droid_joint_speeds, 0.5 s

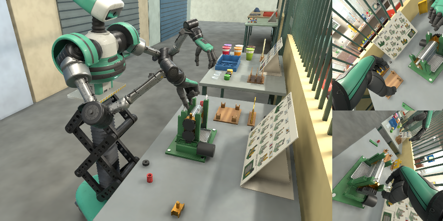R joints 46 29 -27 103 67 -86 -48, 514 -95 245, 30 0 -96, 10 99 3, 12, tips 15 27 124, 15 66 125, 7 43 74, -10 41 66, -22 39 60. L joints 50 43 -18 113 57 -99 16, 500 220 335, 0 -1 -100, -94 34 0, 62, tips 15 -8 124, 21 -85 126, 4 -86 125, -13 -86 121, -27 -88 109. Torso joints 316. Base. Camera 777 -1057 706, -32 84 -44, 93 36 -1

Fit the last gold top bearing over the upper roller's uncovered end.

[-0.35, 0.32, 0.24, 0.12, -0.39, 0.24, 0.54, 0.86, 0.000, 0.000, 0.000, 0.000, 0.000, 0.000, 0.000, 0.000, 0.000, 0.000, 0.000, 0.000, 0.000, 0.000, 0.000, 0.00, 0.00, 0.00, 0.00, 0.00, 0.00, 0.00, 0.35, 0.000, 0.000, 0.000, 0.000, 0.000, 0.000, 0.000, 0.000, 0.000, 0.000, 0.000, 0.000, 0.000, 0.000, 0.000, 0.000, 0.000, 0.000, 0.000]
